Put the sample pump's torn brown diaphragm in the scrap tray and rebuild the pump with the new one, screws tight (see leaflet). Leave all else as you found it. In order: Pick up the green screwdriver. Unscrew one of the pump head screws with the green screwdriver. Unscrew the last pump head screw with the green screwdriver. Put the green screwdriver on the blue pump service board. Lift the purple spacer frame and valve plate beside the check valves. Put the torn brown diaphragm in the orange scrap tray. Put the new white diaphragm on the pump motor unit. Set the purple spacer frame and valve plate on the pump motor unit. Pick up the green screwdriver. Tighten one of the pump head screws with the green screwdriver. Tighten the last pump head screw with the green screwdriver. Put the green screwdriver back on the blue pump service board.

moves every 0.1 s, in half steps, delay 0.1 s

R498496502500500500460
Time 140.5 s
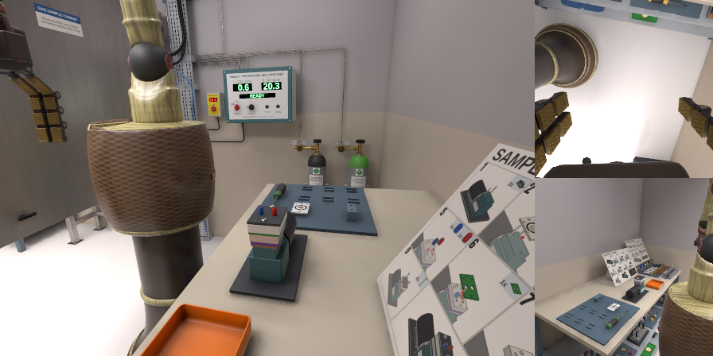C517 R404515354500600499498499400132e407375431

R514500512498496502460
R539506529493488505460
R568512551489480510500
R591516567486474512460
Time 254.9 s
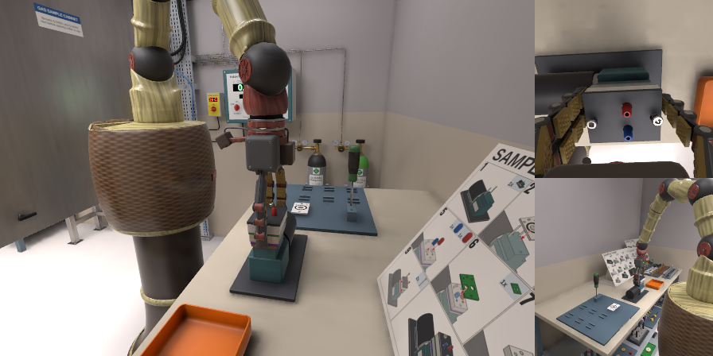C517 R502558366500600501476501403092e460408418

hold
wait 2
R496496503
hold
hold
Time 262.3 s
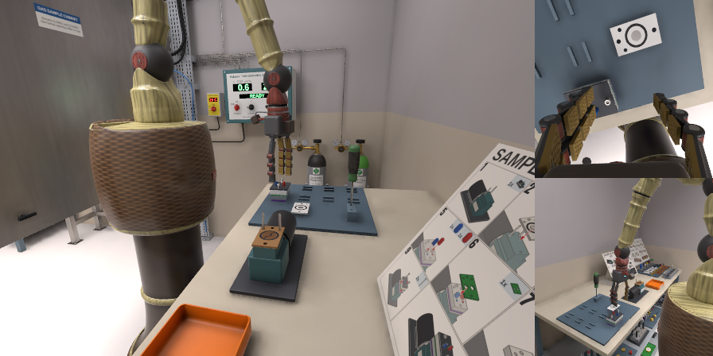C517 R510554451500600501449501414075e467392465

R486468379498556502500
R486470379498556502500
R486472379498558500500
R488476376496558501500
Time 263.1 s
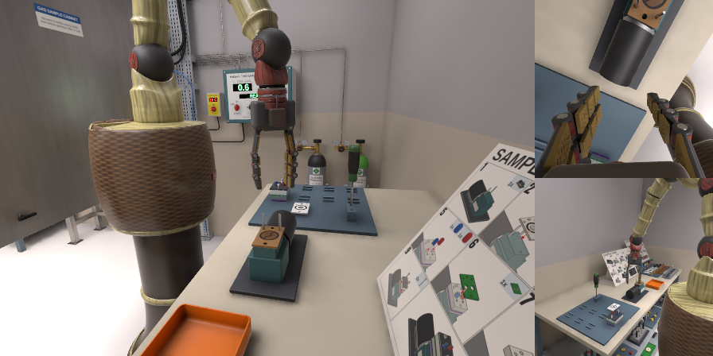C517 R505544395501600501401501485063e457392437

R486486381496556501500
R486494393496546503500
R489506411498534502500
R492520434498522500500
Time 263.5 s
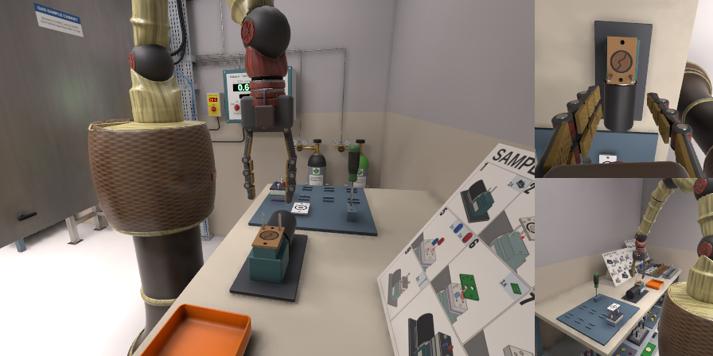C517 R503543375500600501401500516063e456395428

R496528456
R495518481498504500500
R497504494
hold
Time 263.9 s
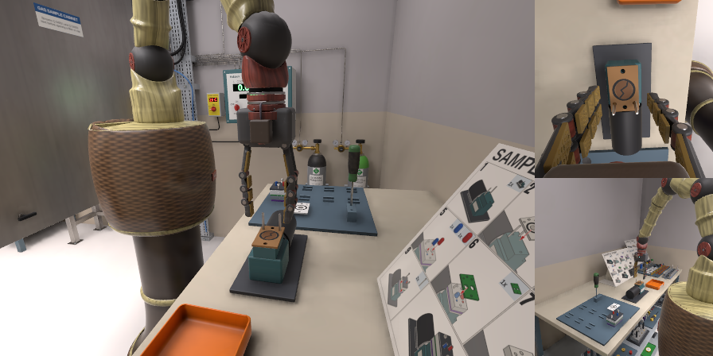C517 R502547366500600501403500524063e457401421

hold
hold
R498512502
R498528502500498498500
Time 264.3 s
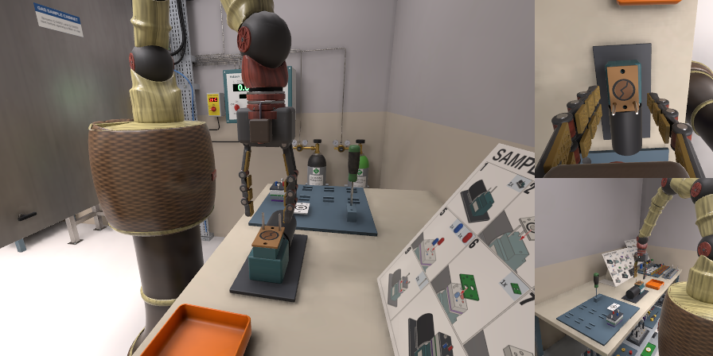C517 R502547366500600500403500524063e458401421

R498536502
R498532500498498500500
R498530502498498500500
R499526504
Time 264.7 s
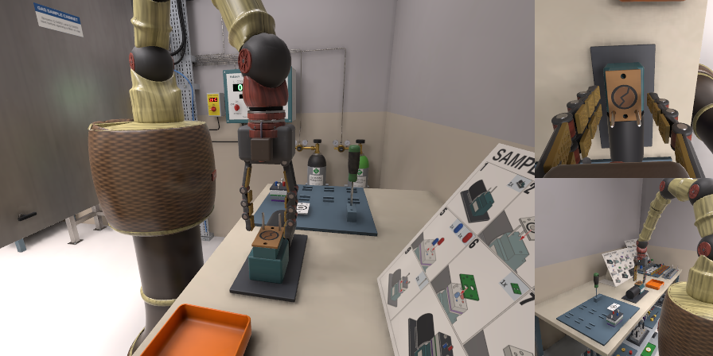C517 R502556366500600500402500522063e459405419

R498512502
hold
R496496503500498500500
R496496503500498500483
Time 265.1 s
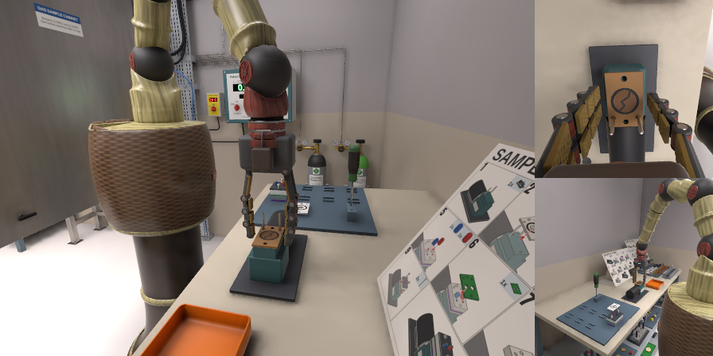C517 R503559366500600500402500522063e461408417

hold
hold
hold
hold
hold
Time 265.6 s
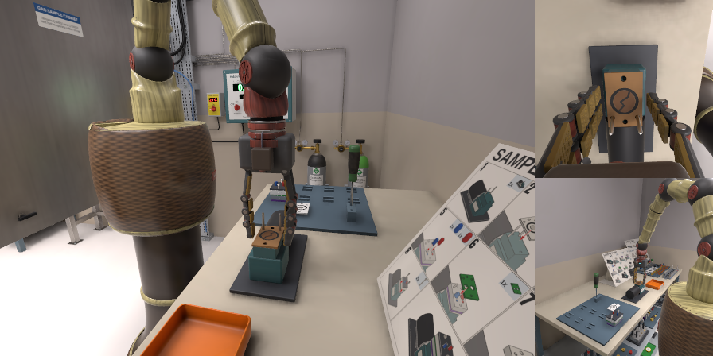C517 R502559366500600500402500521058e461408417

hold
hold
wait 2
R498474502
R498452502
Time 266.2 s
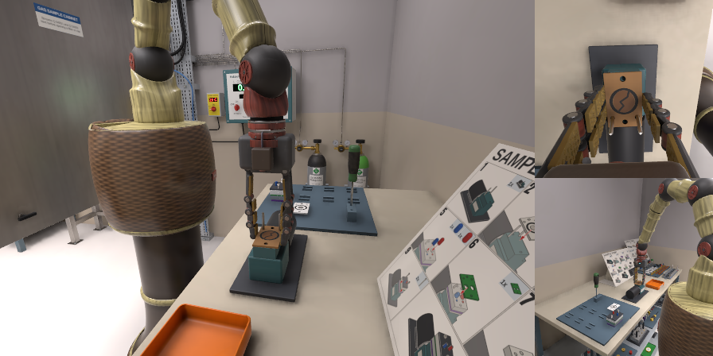C517 R502559366500600500402500521047e461408417

R498438502
R496442499
R486462472
R473484443500502500500
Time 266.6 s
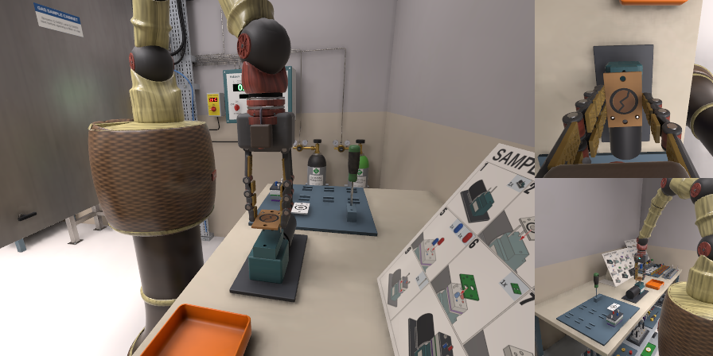C517 R502548366500600500402500521047e458401421

R463504414
R456512395500502500500
R452518392500502500500
R452518396
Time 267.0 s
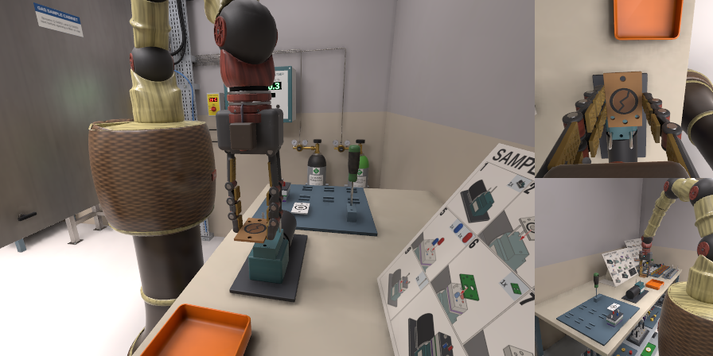C517 R495548349500600500403500522047e454406412

R456524405498502500500
R461530413
R465542424
R473548437
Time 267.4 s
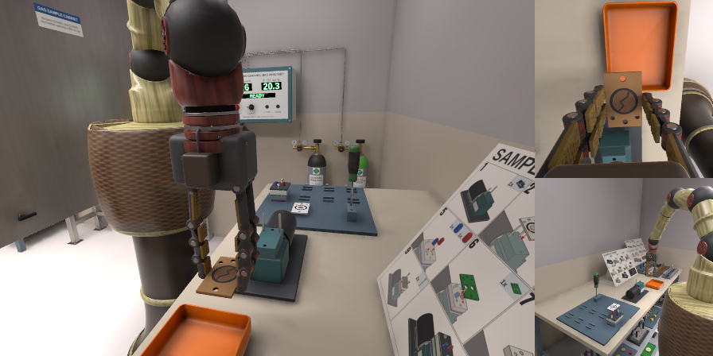C517 R486554327500600501403500524047e450417399

R483552464
R492546485
R496526501
hold
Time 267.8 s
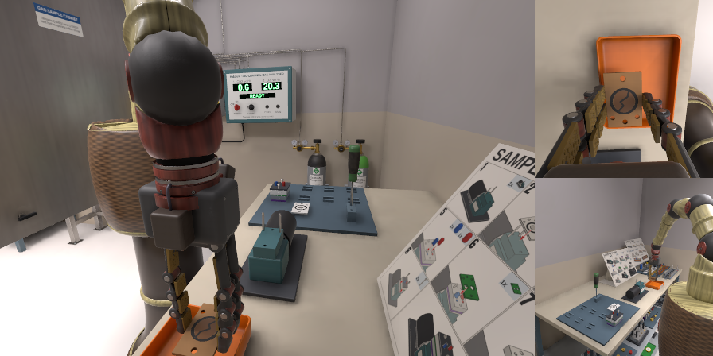C517 R482565318500600501403500524047e449429392

hold
hold
R480508501500502500500
R464518501
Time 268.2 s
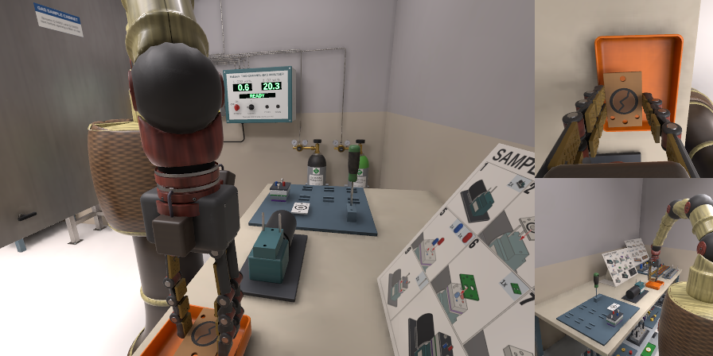C517 R482566318500600500403500524047e449429391

R468536503500502498500
R486544502
R497540505
R500524502498500500510
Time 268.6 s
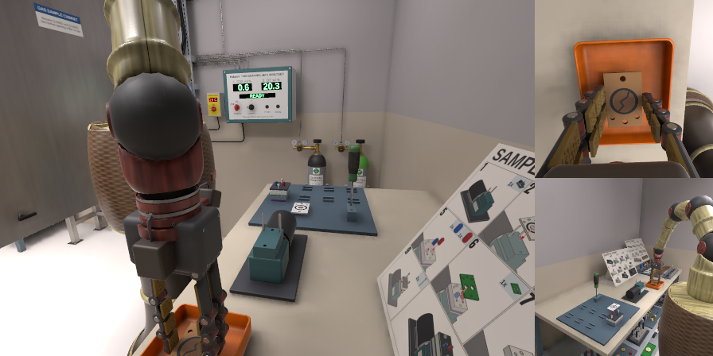C517 R477574318501600500403501525047e447433389

R499510504
R497500505500500500500
hold
hold
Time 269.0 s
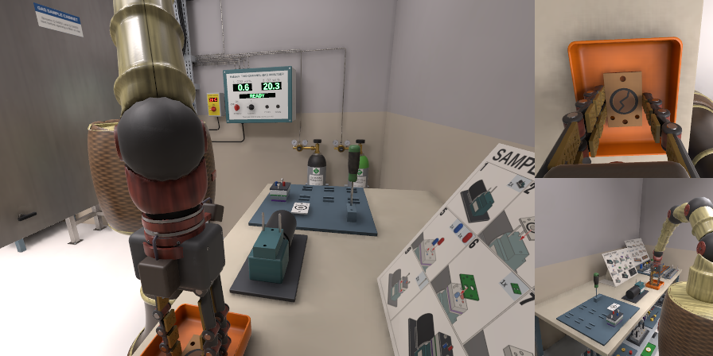C517 R477578318500600500403500525048e447436389

hold
hold
hold
R498496502
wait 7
R498466502
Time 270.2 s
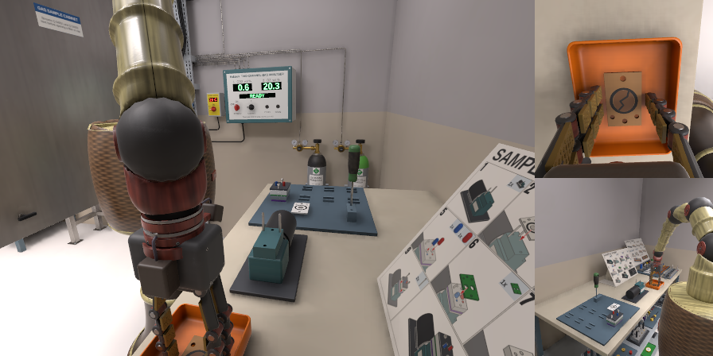C517 R477578318500600500403500525058e447436388

R499436504500500500505
R503414510
R506412527
R517406550
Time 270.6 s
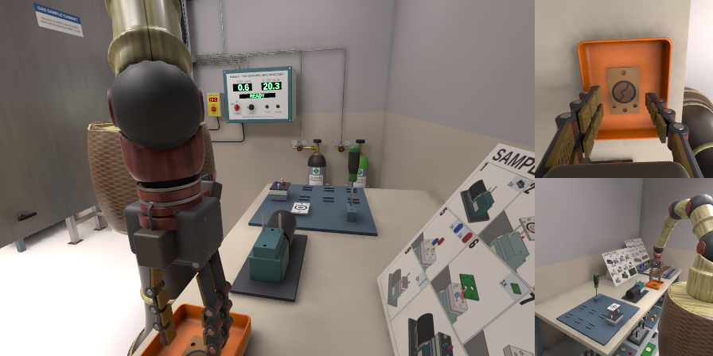C517 R477567319500600500403500525058e446428391

R529406575
R536414594
R540426605
R543450615
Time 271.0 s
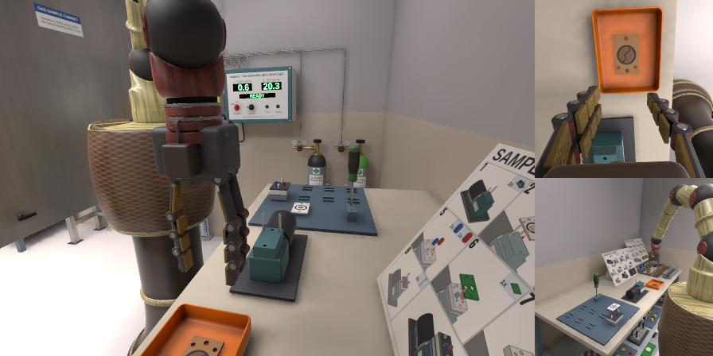C517 R483549333501600499403501525063e447410404

R548470620
R549490624502498502500
R549496624
R547500627
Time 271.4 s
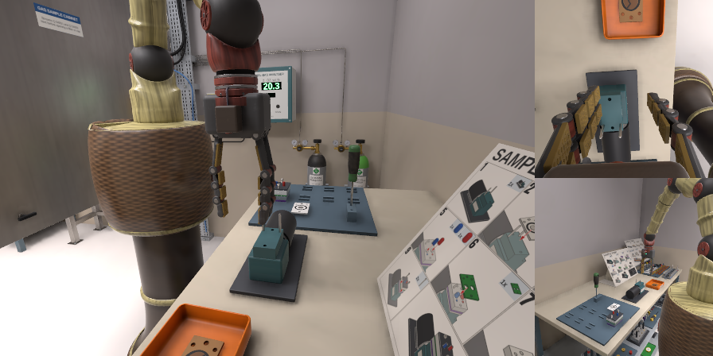C517 R493542358500600499403500524063e451398419

R547500627
R547504627
R549510624
R549518624
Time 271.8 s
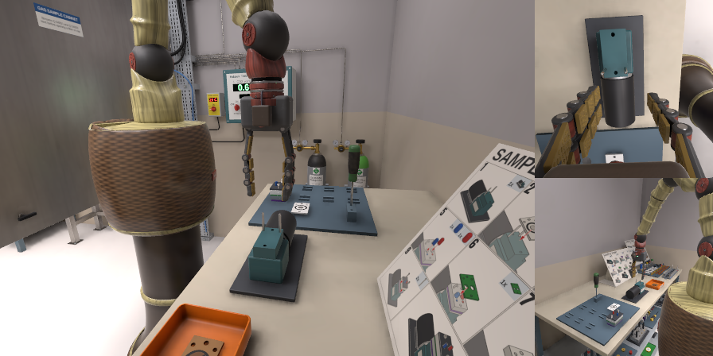C517 R504543384500600499403500524063e457393432

R549522624
R546528623
R546530621502498498500
R546532621
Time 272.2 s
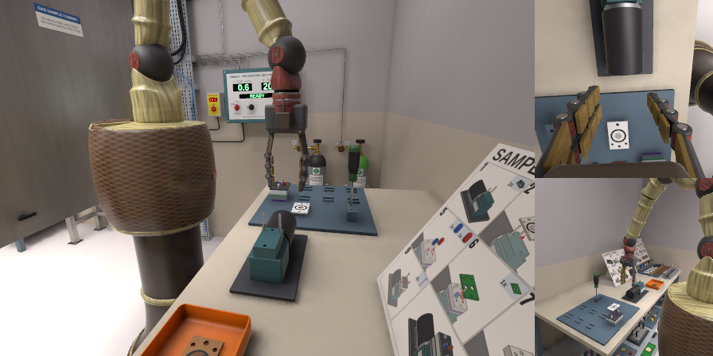C517 R514548410499600499403500524063e464393444

R543534617
R537540598
R527546571
R516550542
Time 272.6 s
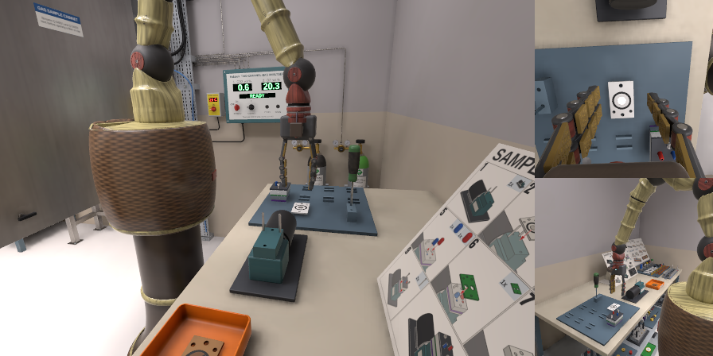C517 R524556434500600499403500523063e473397454

R507546519
R501528504
hold
hold
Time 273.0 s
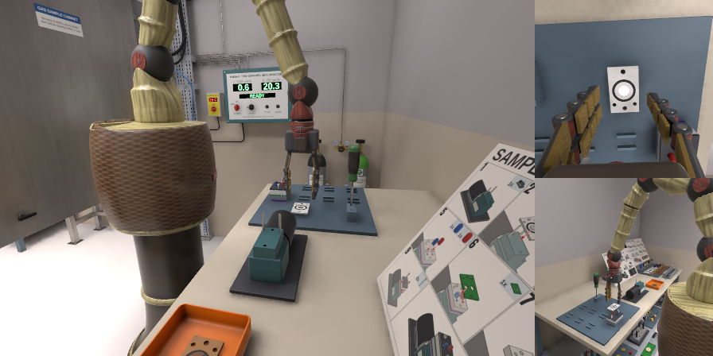C517 R526565439500600500403500523063e480404456

hold
R498510502
R500524502
R498530502
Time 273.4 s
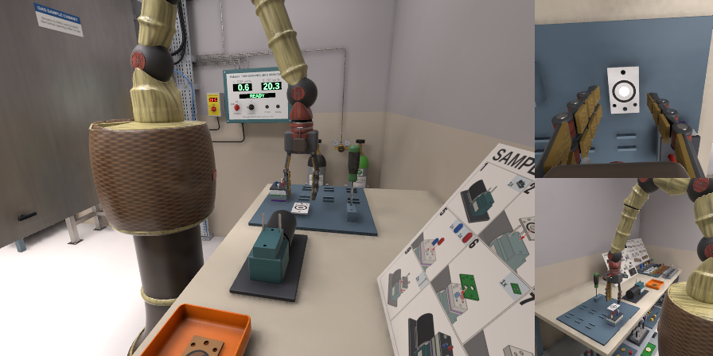C517 R526566439501600500403500523063e480404455

R498528500
R496526501500498500500
R496524501
R498512500
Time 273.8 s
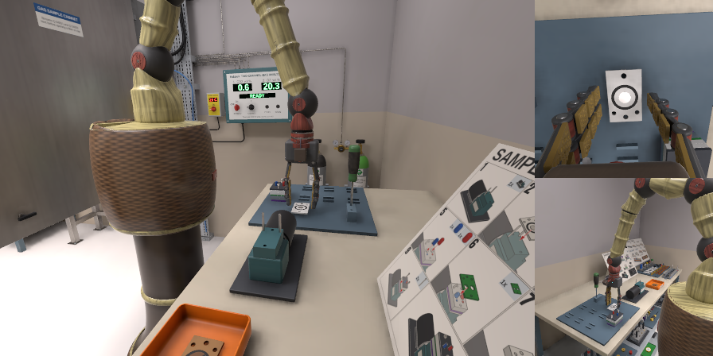C517 R526573439500600500403500523063e483409454

hold
hold
R498496502498500500483
hold
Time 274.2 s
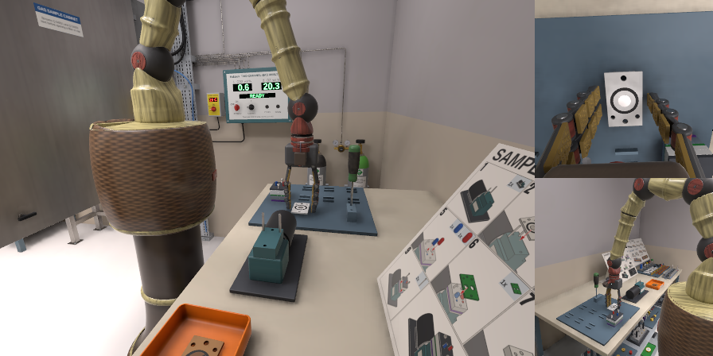C517 R526575439500600500403500522063e484411454

hold
hold
hold
hold
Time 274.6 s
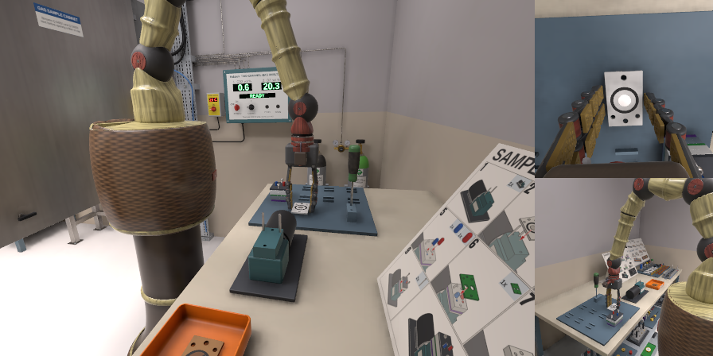C517 R526575439500600500403500523050e484411454

hold
hold
R495470497
R494442489
R487426464
